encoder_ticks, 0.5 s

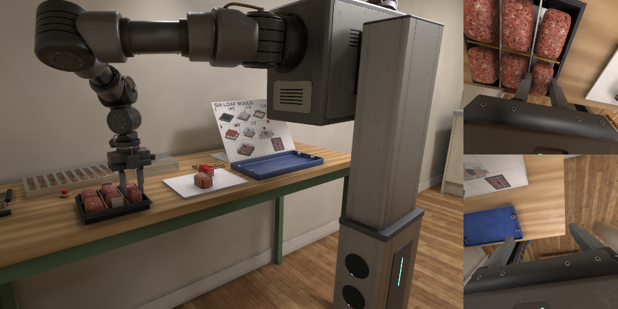R joints -29 127 23 115 -65 24 137, 428 -467 1163, 0 0 -100, 0 -100 0, 110. L joints 97 69 -124 113 -64 -8 -51, 390 467 932, 0 0 -100, -6 -100 0, 35. Torso joints 836. Base. Camera -410 699 1237, 77 -58 -25, -60 -80 -2
1721,3499,2309,3355,1305,2325,3608,110,3150,2831,639,3339,1325,1957,1465,35,836,0,0,2048

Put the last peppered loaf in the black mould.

1721,3498,2308,3355,1305,2324,3608,110,3139,2829,638,3333,1336,1951,1460,34,836,0,0,2048
